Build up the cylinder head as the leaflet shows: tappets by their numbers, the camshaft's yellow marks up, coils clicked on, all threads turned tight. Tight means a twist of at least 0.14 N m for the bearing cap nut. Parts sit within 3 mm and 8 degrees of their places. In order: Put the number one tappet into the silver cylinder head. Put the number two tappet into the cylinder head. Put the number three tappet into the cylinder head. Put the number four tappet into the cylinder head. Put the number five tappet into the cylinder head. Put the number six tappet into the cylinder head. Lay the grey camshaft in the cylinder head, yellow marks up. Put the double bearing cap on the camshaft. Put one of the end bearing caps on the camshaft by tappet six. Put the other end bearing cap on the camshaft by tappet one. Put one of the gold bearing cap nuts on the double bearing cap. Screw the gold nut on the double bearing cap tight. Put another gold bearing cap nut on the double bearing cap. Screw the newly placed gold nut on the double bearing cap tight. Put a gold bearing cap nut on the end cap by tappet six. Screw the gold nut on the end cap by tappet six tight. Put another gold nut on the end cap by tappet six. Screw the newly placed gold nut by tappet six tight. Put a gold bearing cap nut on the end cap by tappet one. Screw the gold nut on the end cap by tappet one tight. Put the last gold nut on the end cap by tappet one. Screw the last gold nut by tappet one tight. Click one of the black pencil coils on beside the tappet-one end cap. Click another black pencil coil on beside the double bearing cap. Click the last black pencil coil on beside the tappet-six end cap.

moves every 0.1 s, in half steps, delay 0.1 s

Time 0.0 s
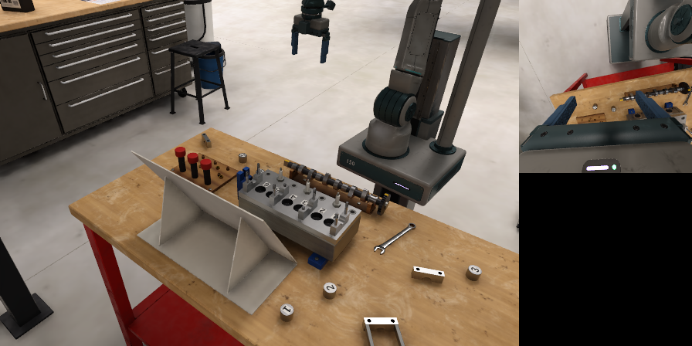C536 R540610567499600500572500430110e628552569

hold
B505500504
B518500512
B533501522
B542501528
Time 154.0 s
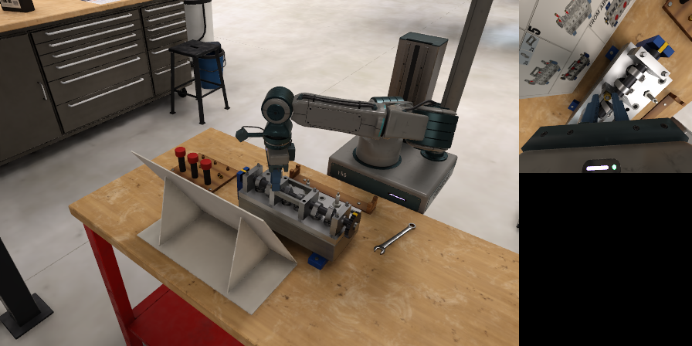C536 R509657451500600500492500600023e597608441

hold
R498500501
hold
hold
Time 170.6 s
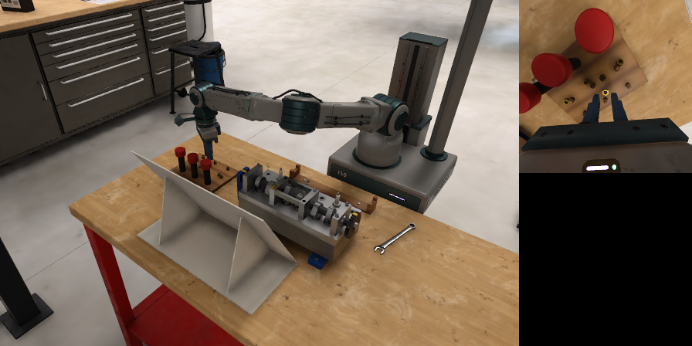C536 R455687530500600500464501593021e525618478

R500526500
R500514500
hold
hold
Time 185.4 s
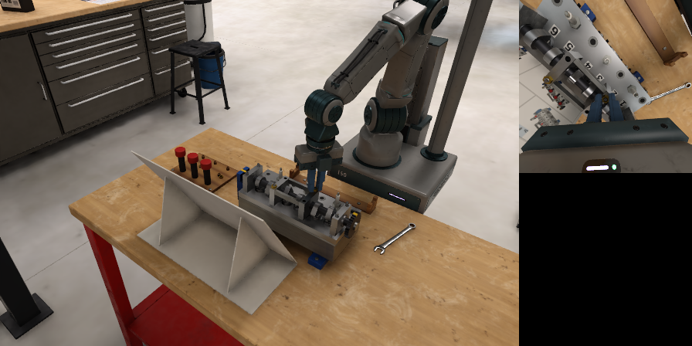C536 R536656447500600499599500516012e598555493

R500500500500618500500e527514471
R500500500500618500500
R498498501500618500500e534520460
R498498501500618500500
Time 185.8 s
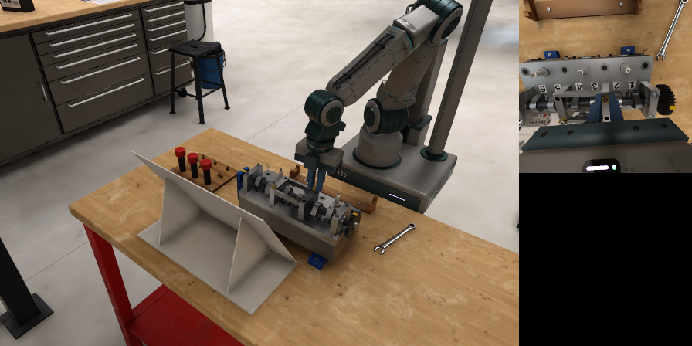C536 R536657447500600500574500433012e604558487

R498498501498618501500e539530453
R498498501498618501500
R498498501501616502500
R498496501501616502500e536546447
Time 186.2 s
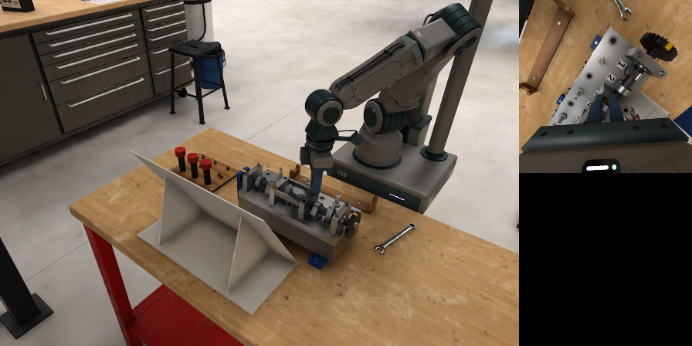C536 R536657447501600499495499400012e612565477

R498496501498618501500
R498496501498618501500
R498496501500618500500e528556447
R500496503500618500500
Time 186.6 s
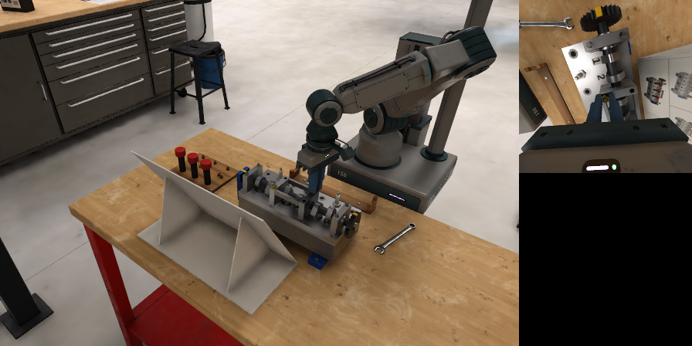C536 R536657447500600499426500432012e619575466

R500496503500618500500
R501496502500618500500e517560456
R501496502501618502500
R501496502500616500500
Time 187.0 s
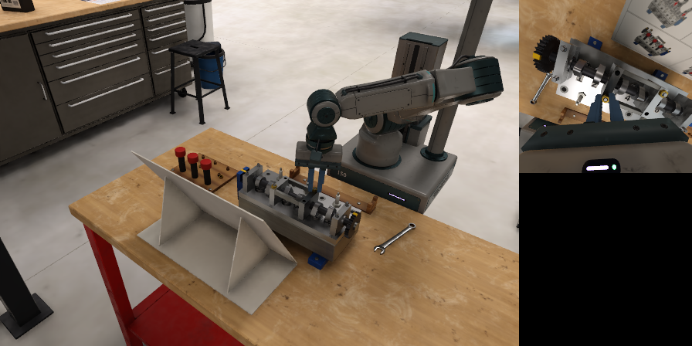C536 R536657447501600499403501526012e623587456

R501496502500616500500e505556466
R501496502500612500500
R503496500500584500500
R503496500500550500511
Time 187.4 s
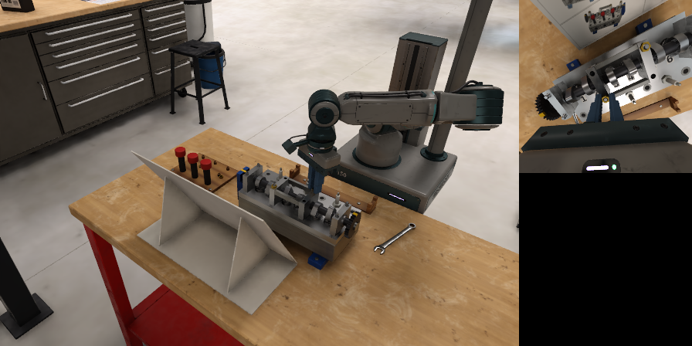C536 R535657447500600500458500591012e624600448

R503494500500522500500
R501498502500506500500
hold
hold
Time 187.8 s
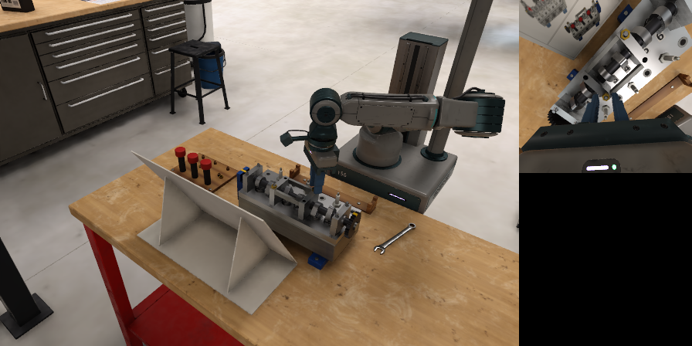C536 R536657447500600500480500598023e625602447

R500500500
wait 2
R500500500500454500500e499484508
R500500500500408500500
R498500501500390500500
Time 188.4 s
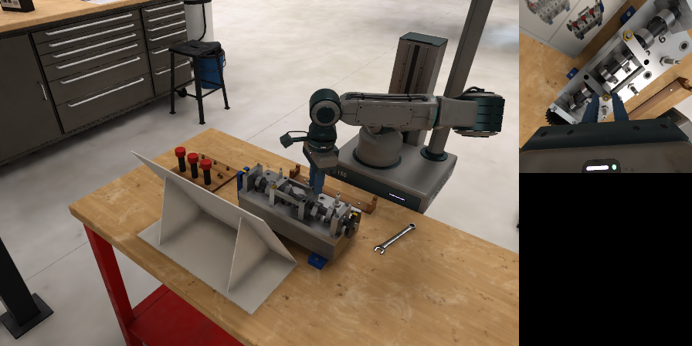C536 R536657447500600500466500594023e624601447

R498500501501386502500e496448532
R498500501501382502500
R500498500503382500500
R501498502502382499500e487444540
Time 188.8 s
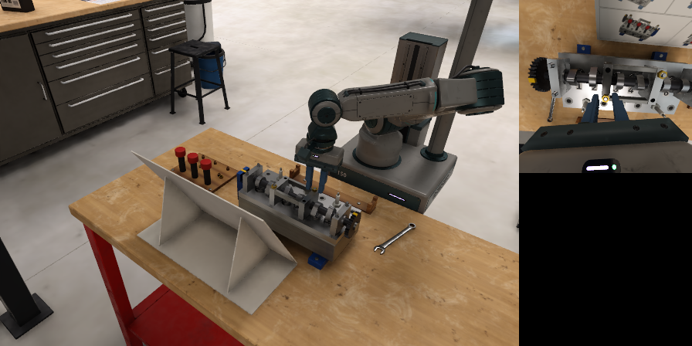C536 R536657447500600500412500547023e624589455

R500500500500382500500
R500500500500382500500
R498500501500382500500e477448547
R498500501500384500500
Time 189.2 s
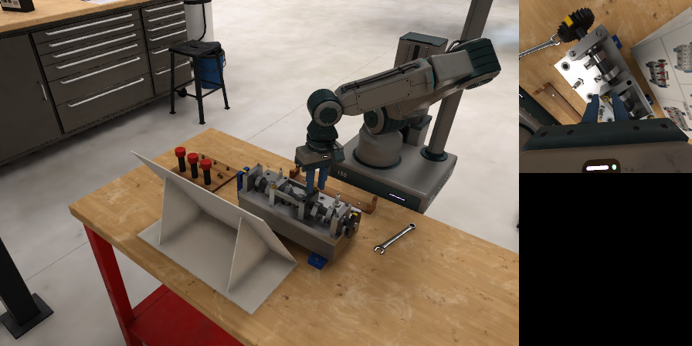C536 R536657447500600500413500450023e620576465

R500500500503384500500
R500500500503382500500
R498500501500382500500e464460550
R498500501500384500500
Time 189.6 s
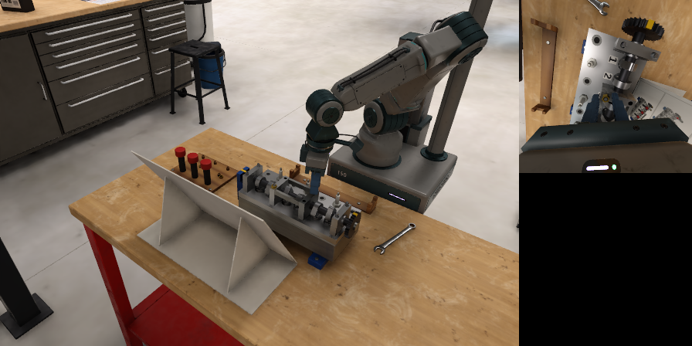C536 R536657447500600500484500401023e613566475

R500500500500384500500
R500500500502382499500e465474542
R500500500502382499500
R500500500500382500500e471484533
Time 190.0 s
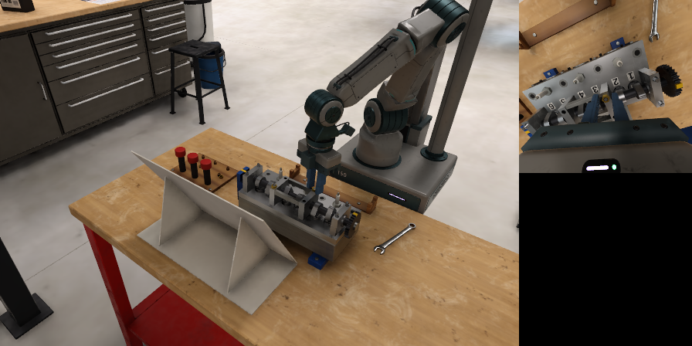C536 R536657447500600500567500425023e605559486

R500500500500382500500
R500500500500382500500
R500500500500384500500e479490521
R500500503500384500500
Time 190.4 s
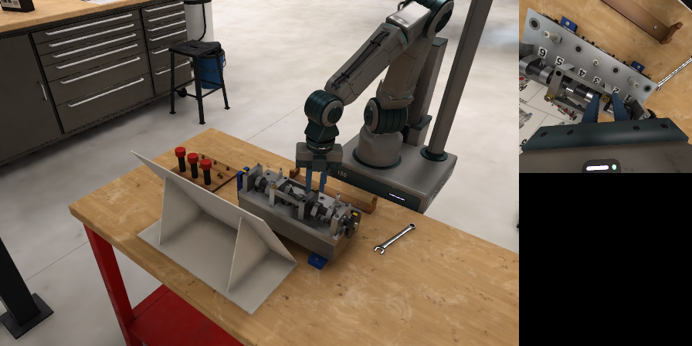C536 R536657447500600500600500505023e598556493

R500500500500390500477
R500500500500432500500
R500500500500476500500
hold
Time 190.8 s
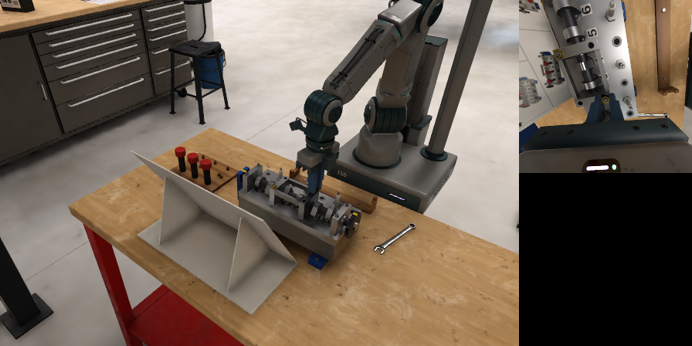C536 R536657447500600499571500571013e595554496

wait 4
R503500500
hold
hold
R503500500500530500500
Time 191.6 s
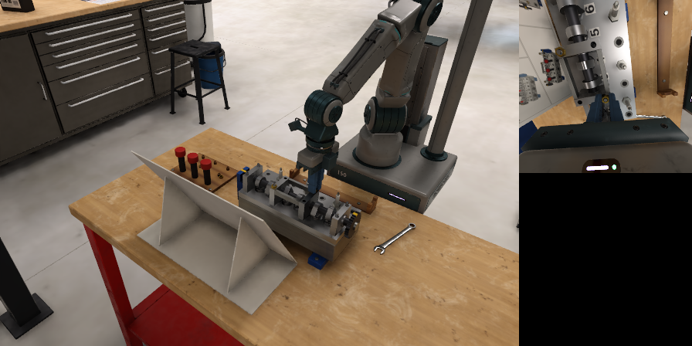C536 R536657447500600499570501572012e595554496

R503500500500562500500
R503500500500588500500e518508481
R503500500500608500500
R502500499500616500500
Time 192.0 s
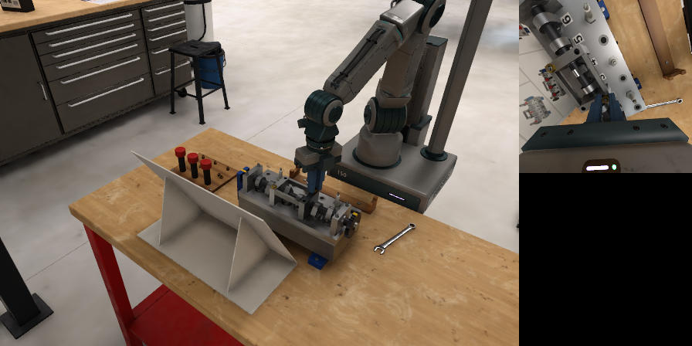C536 R536657447500600499592500538012e597555494

R502500499500618500500e526512472
R502500499500618500500
R502500499500618500500e531516465
R500498500498616501500
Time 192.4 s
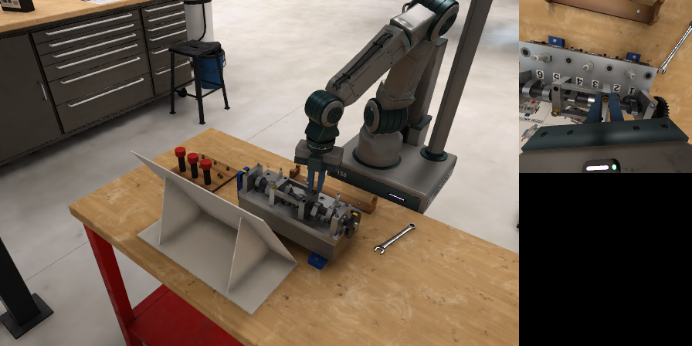C536 R536657447500600500588500453012e602557489

R500498500498616501500e537524457
R500498500498618501500
R500498500500618500500
R500498500500616500500e536540450
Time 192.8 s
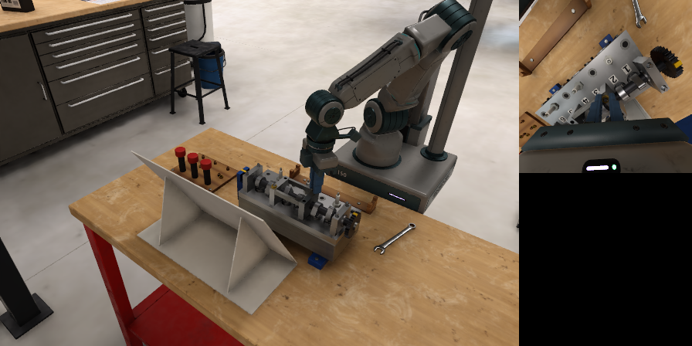C536 R536657447500600500519500402012e610563480

R500496500498616501500
R500496500498616501500e536548447
R500496500498618501500
R501496502500618500500
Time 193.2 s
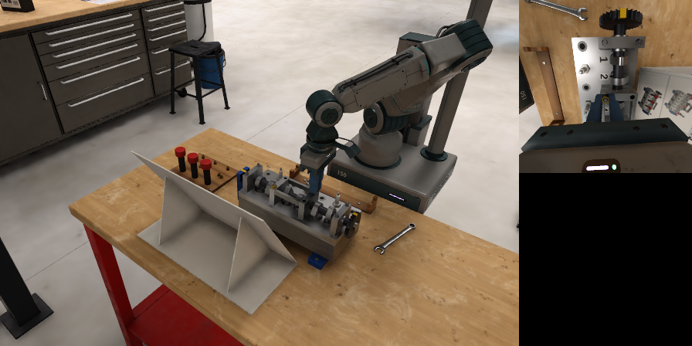C536 R536657447500600500436500423012e617572469

R501496502500616500500e523556453
R501496502500616500500
R501496502500616500500
R503496500500618500500e514558458
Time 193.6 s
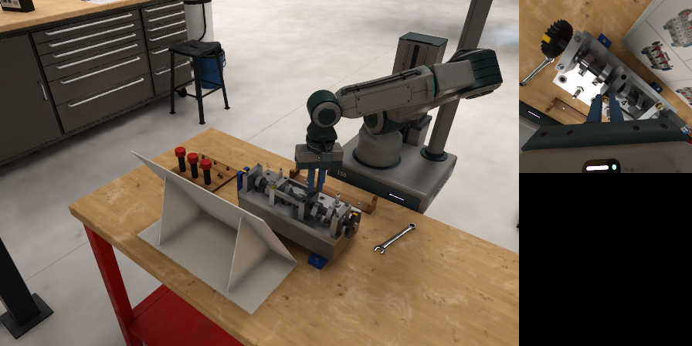C536 R536657447500600500400500501012e622584458

R504496502498618501500
R504496502498616501500
R504496502500610500500e502554469
R506496500500582497500
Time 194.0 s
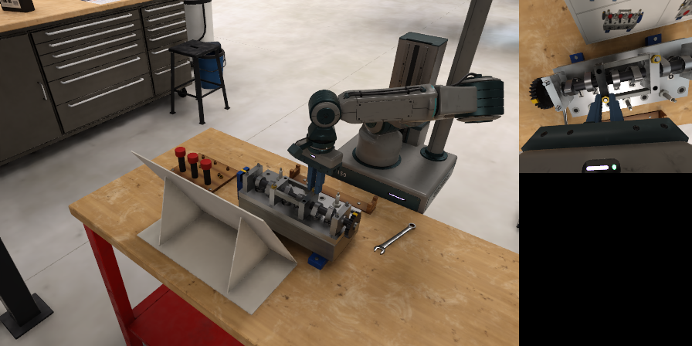C536 R535658447499600499437500578012e625596450

R506494500499550498511
R504494499499524498500
hold
hold
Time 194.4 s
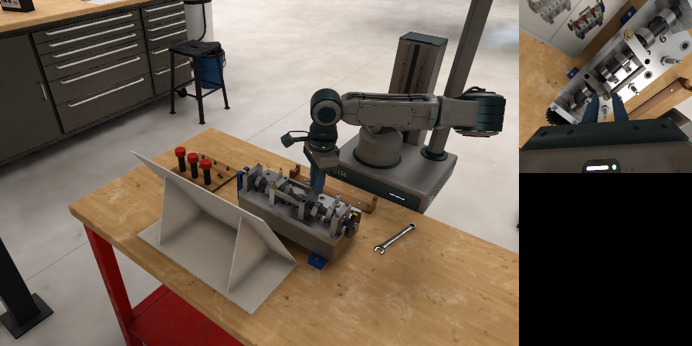C536 R536657447500600499476501597023e625602447

R500502503
hold
hold
hold
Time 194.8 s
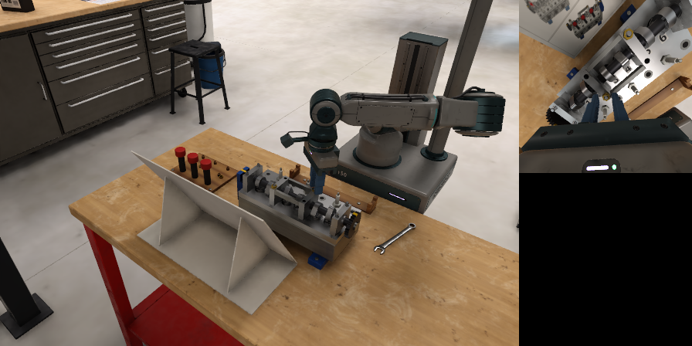C536 R536657447500600499476501597023e625602447

hold
R500500500501456502500
R500500500501410502500e500464521
R498498501502390499500
R498500501502384499500
